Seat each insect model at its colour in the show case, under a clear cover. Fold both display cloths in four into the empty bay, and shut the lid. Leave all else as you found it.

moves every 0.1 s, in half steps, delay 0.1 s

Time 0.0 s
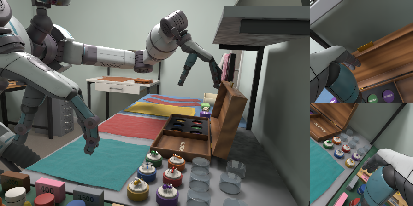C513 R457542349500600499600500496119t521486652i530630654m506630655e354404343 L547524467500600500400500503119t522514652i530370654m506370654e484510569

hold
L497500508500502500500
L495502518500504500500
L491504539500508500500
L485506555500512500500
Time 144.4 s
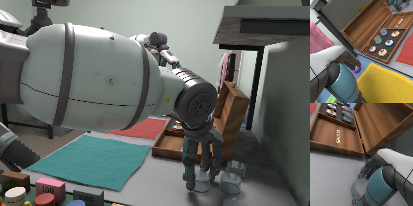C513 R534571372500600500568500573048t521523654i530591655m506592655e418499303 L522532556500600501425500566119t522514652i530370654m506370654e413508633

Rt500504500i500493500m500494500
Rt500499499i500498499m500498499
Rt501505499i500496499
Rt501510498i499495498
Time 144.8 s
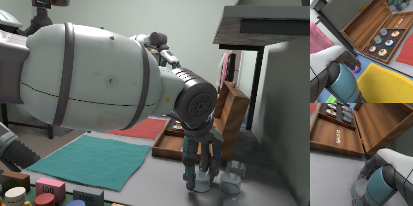C513 R534571372500600500568500573044t521523653i530587655m506588654e418499303 L522532556500600501425500566119t522514652i530370654m506370654e413508633

Rt501511499i499494499m500499500
Rm500498500
Ri500493499
Rm500497499
hold
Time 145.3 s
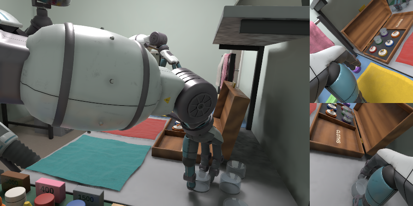C513 R534571372500600500568500573042t521525653i530587655m506588655e418499303 L522532556500600501425500566119t522514652i530370654m506370654e413508633

hold
R500486500
R500472500
R499452504
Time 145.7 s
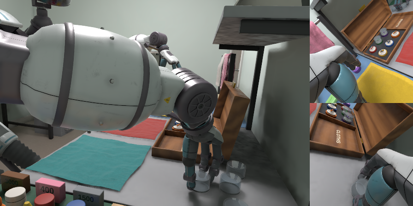C513 R534571372500600500568500573042t521525653i530587655m506588654e418498303 L522532556500600501425500566119t522514652i530370654m506370654e413508633

R497442512
R489440531500502500500e502480501
R485446552500504500500e505474503
R486460568500504500500
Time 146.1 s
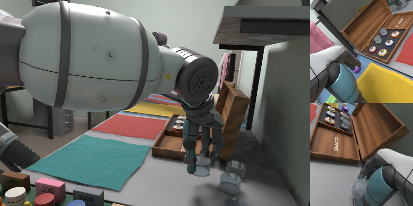C513 R533560374500600500569500573042t521525653i530587655m506588654e417496303 L522532556500600501425500566119t522514652i530370654m506370654e413508633

R491472575500504500500
R494488578500506500500
R499490581500506500500
R501492582502506501500e540486519
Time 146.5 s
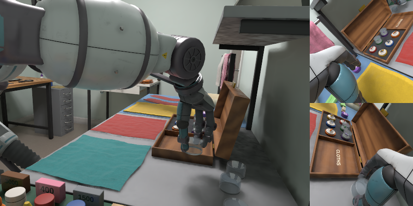C513 R531554388500600500571500570042t521525653i530587655m506588654e421493305 L522532556500600501425500566119t522514652i530370654m506370654e413507633

R500492584502506501500e546480525
R499492581500506500500 Le500498500
R501492582501504498500e548484529
R507502579500504500500
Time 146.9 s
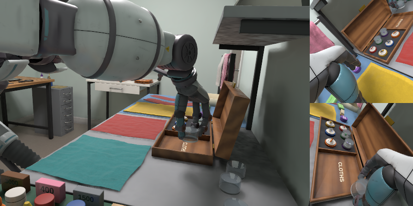C513 R531551405500600500574500567042t521525653i530587655m506588654e430489309 L522531556500600501425500566119t522514652i530370654m506370654e413507633

R522496579501504498500
R525502579500504500500
R527500578500504500500e563490546
R525500579500504500500e560488547
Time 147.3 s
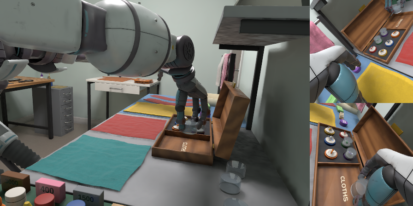C513 R534552421500600500576500565042t521525653i530587655m506588654e441488317 L522532556500600501425499566119t522514652i530370654m506370654e413507633

R525500579501504498500e560488551
R525498579501504498500e557490552
R526496577501504498500e554490553
R524502576500504500500e553492554
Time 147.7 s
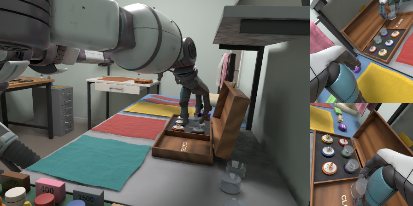C513 R539552437500600500578500562042t521525653i530587655m506588654e453485327 L522532556500600501425500566119t522514652i530370654m506370654e413508633

R525500579498504499500
R525500579498504499500
R525500579501504498500
R526500577501506498500e546496561
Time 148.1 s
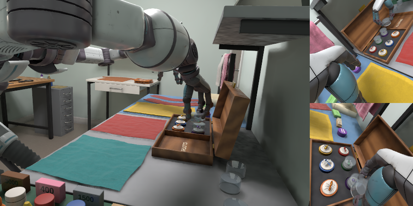C513 R544552453499600500580501560042t521525653i530587655m506588654e464484339 L522532556500600501425499566119t522514652i530370654m506370654e413508633

R525500579e545494566
R525500579501504498500e545494570
R525500579501504498500e540496567
R526502577e539496571
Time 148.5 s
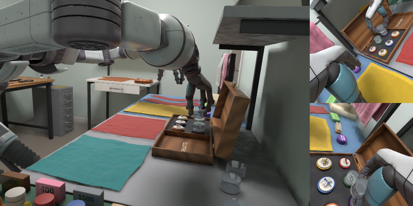C513 R549552468499600500582500558042t521525653i530587655m506588654e473483352 L522532556500600501425500566119t522514652i530370654m506370654e413507633

R526500577498504499500
R525502579
R524504576501504498500
R521518566e526508563
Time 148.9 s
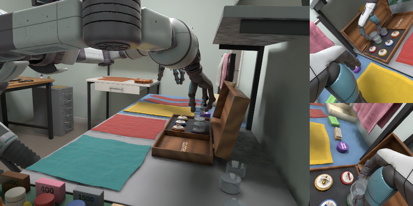C513 R554552484499600499583501555042t521525653i530587655m506588654e481483367 L522532556500600501425499566119t522514652i530370654m506370654e413508633

R516532552
R511534534
R507532519
R503518509
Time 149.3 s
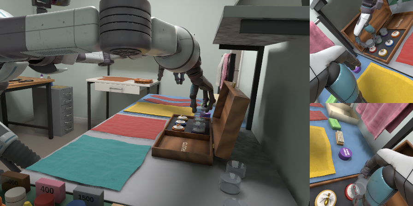C513 R558557495499600500584500555042t521525653i530587655m506588654e485486378 L522532556500600501425500566119t522514652i530370654m506370654e413507633

hold
hold
hold
hold
hold
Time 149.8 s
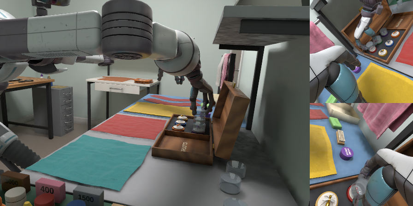C513 R558559496500600500584500555042t521525653i530587655m506588654e486487379 L522532556500600501425500566119t522514652i530370654m506370654e413507633

R500502500
R500506500
R500512500
R500516500t500509499m500498500
R500516500
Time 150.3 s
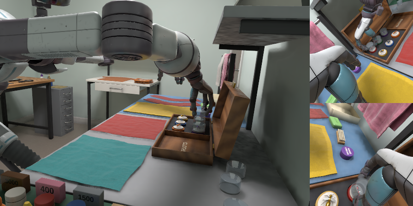C513 R558561496500600500584500555042t521525653i530587655m506588654e486488379 L522532556500600501425500566119t522514652i530370654m506370654e413507633

R500514500
R500512500
R500508500
R500506500
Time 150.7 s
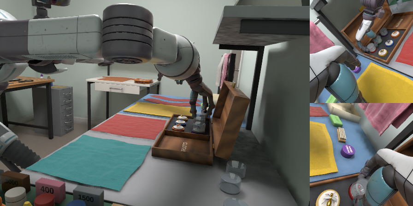C513 R558564496500600500584500555042t520525653i530587655m506588655e486490379 L522532556500600501425500566119t522514652i530370654m506370654e413507633

hold
hold
R500500500
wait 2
Rt501505499i500497499m500499499
Rt500499500i500499500m500499500
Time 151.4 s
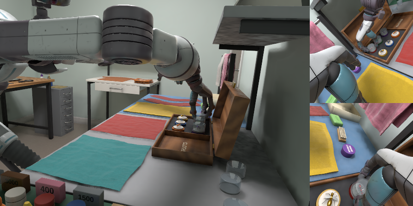C513 R558564496500600500584500555042t520525653i530587655m506588655e486490379 L522532556500600501425500566119t522514652i530370654m506370654e413507633

Ri500501500m500501500
hold
Rt500499500i500501500m500502500
Ri500501500m500502500
Rt500495500i500505500m500505500
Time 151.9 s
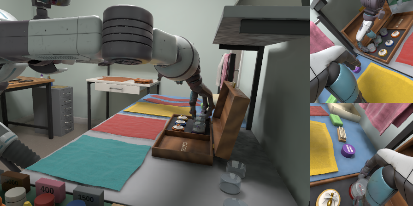C513 R558564496500600500584500555046t520523654i530588655m506590655e486490379 L522532556500600501425500566119t522514652i530370654m506370654e413507633

Rt501496500i500507500
Rt501499500
Ri500502500
Rt501502500
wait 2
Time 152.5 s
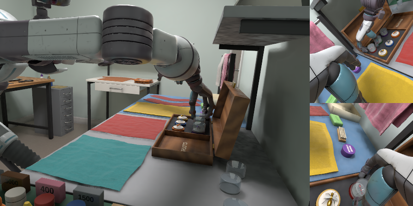C513 R558564496500600500584500555053t521521653i530595655m506595655e486490379 L522532556500600501425500566119t522514652i530370654m506370654e413507633

R500492500
R500484500
R500474500e499480502
R500470500
R500470500
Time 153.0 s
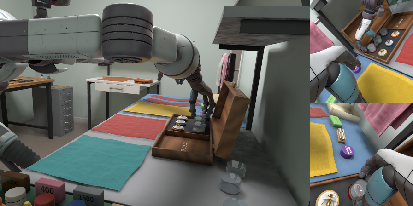C513 R558562496500600500584500555053t521521653i530595655m506595655e486489379 L522532556500600501425500566119t522514652i530370654m506370654e413507633

R500478500
R500488500
hold
hold
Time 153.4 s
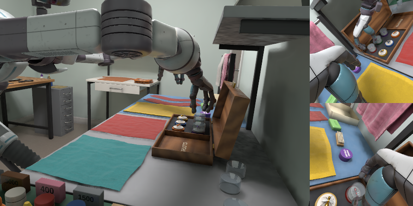C513 R558557496500600500584500555053t521521653i530595655m506595655e486486379 L522532556500600501425500566119t522514652i530370654m506370654e413507633

R496494488500502500500t500499500i500501500m500501500
R490490475t500495500i500504500m500505500
R483484453500504500500t500494500i500506500m500506500e482484455
R476484439500504500500t500495500e477482444
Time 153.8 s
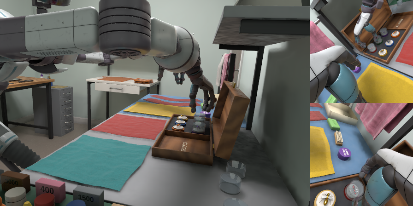C513 R557555493500600500584500554059t521519653i530598655m506598655e485485377 L522532556500600501425500566119t522514652i530370654m506370654e413507633

R473486425500506500500e470486430
R471494421499506502500e468496429
R472498419499506502500e465498429
R472500419e463498430
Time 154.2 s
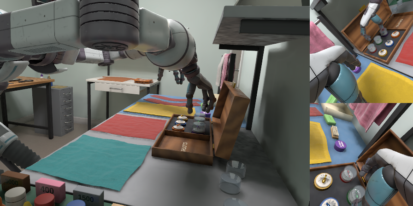C513 R552553478501600500586499550065t521515653i530601655m506601655e479483364 L522532556500600501425500566119t522514652i530370654m506370654e413507633

R472498419499504502500e458492429
R470500418499506502500e457498431
R471498421500506500500e454500431
R469502420499506502500e452500432
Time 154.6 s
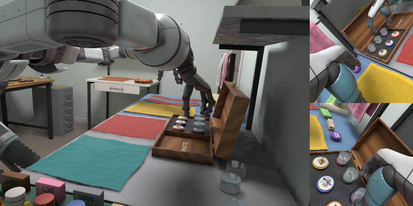C513 R546553462501600500588499547065t521515653i530601655m506601655e471482349 L522532556500600501425500566119t522514652i530370654m506370654e413507633

R472496419499504502500e449496435
R470498418499506502500e447498436
R470500418e444502436
R471498421500506500500
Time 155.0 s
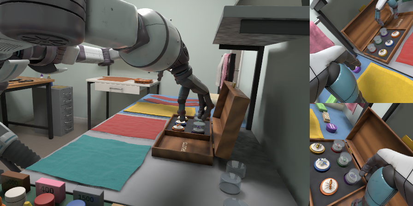C513 R540553446501600500590499544065t521515653i530601655m506601655e461483336 L522532556500600501425500567119t522514652i530370654m506370654e413507633

R472498419501506503500
R472500419501506503500
R472498419499504502500e439504448
R474498420500504500500e438502449
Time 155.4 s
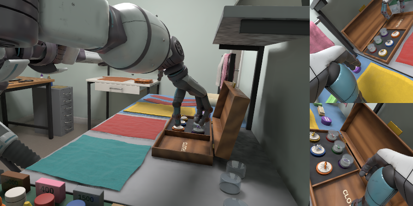C513 R534553429500600500591500540065t521515653i530601655m506601655e449484323 L522532556500600501425500566119t522514652i530370654m506370654e413507633

R485500418500506500500e439504455
R496504416499506502500e446512462
R504506414499506502500e452512468
R506506415500506500500e451510470
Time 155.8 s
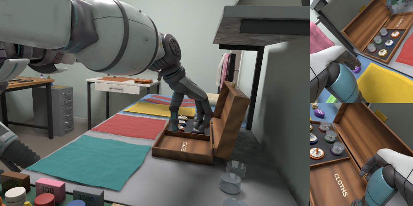C513 R532553413500600500593500537065t521515653i530601655m506601655e437486314 L522532556500600501425500566119t522514652i530370654m506370654e413507633

R507506413500508500500e449508469
R506504415500508500500e453508474
R506504415500506500500e454508475
R507504413500506500500
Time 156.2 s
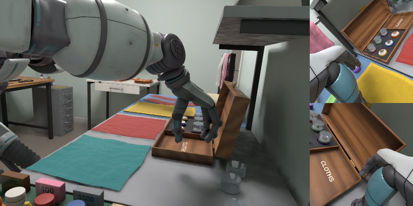C513 R533554396500600501595500533065t521515653i530601655m506601655e427488308 L522532556500600501425500566119t522514652i530370654m506370654e413507633

R507506413499506502500
R506506415499508502500
R506506415498508499500
R506506415498506499500e459508482
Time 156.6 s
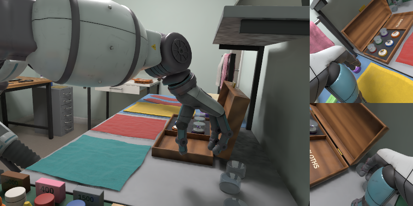C513 R534555378499600500596500528065t521515653i530601655m506601655e418490304 L522532556500600501425500566119t522514652i530370654m506370654e413507633

R505504412500506500500e464504486
R509504415500506500500e469504489
R523510422500506500500e491504496
R541516431
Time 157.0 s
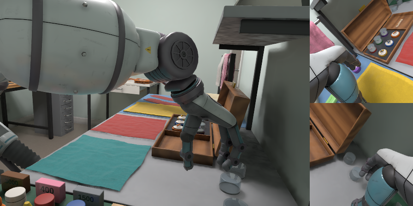C513 R536556361500600500597500524065t521515653i530601655m506601655e410492301 L522532556500600501425500567119t522514652i530370654m506370654e413507633

R549520437
R549518441498502499500
R538514453
R527508467498502499500
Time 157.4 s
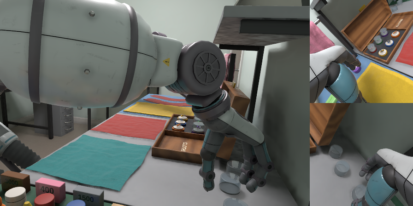C513 R545559349500600500597500523065t521515653i530601655m506601655e413493302 L522532556500600501425500566119t522514652i530370654m506370654e413508633

R512506482
hold
hold
hold
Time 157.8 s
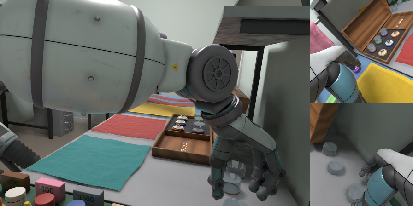C513 R547560345500600500597500522065t521515653i530601655m506601655e415493302 L522532556500600501425500567119t522514652i530370654m506370654e413508633

R500504500
R500510500
R500518500
R500522500
R500528500
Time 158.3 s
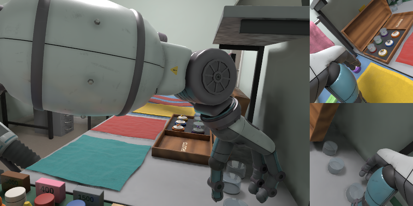C513 R548562345500600500597500522065t521515653i530601655m506601655e415494302 L522532556500600501425500566119t522514652i530370654m506370654e413508633

R500530500
R500530500e502498501
R500526500e502498501
R499520502
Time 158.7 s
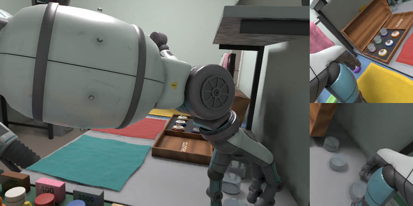C513 R548568345500600500597500522065t521515653i530601655m506601655e416495302 L522532556500600501425500566119t522514652i530370654m506370654e413507633

R499516502
hold
hold
R500500500
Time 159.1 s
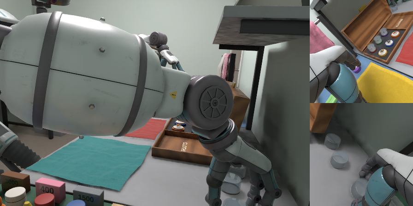C513 R548571345500600500597500522065t521515653i530601655m506601655e416495303 L522532556500600501425500566119t522514652i530370654m506370654e413507633

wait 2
Rt500505500i500497500m500496500
Rt500507500i500495500m500495500
Rm500494500
Rt500504500i500494500m500494500
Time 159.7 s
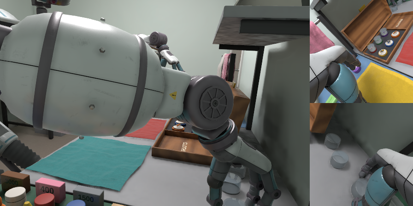C513 R548571345500600500597500522056t521520654i530597655m506597655e416495303 L522532556500600501425500566119t522514652i530370654m506370654e413507633

Rt500504500i500494500m500494500
Rt500504500i500493500m500494500
Rt500504500i500493500m500494500
Rt500504500i500493500m500494500
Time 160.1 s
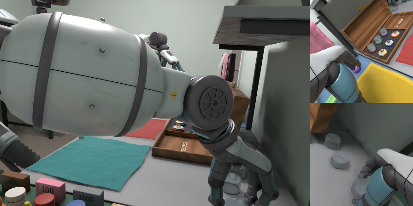C513 R548571345500600500597500522045t521524654i530590655m506589655e416495303 L522532556500600501425500566119t522514652i530370654m506370654e413507633

Rt500499499i500496499m500500499
Rt500505499m500499499
Rt500510499i500496499m500498499
Rt501511498i500495499m500497499
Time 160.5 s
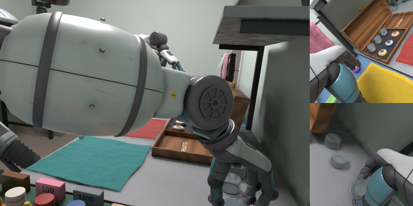C513 R548571345500600500597500522043t521524653i530587655m506588654e416495303 L522532556500600501425500566119t522514652i530370654m506370654e413507633

Rt501510499m500496499
Ri499494499
hold
hold
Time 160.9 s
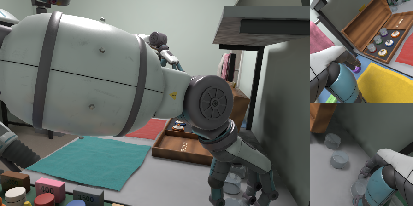C513 R548571345500600500597500522042t521525653i530587655m505588654e416495303 L522532556500600501425500566119t522514652i530370654m506370654e413507633

R500486500
R499472502
R496452507
R487444516
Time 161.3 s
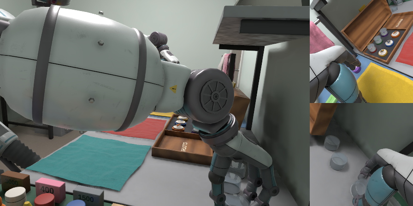C513 R547568346500600500597500522042t521525653i530587655m505588654e416495302 L522532556500600501425500566119t522514652i530370654m506370654e413507633

R475446534500498500500
R460460553500494500500
R460474567500492500500e489488495
R466484576502490501500
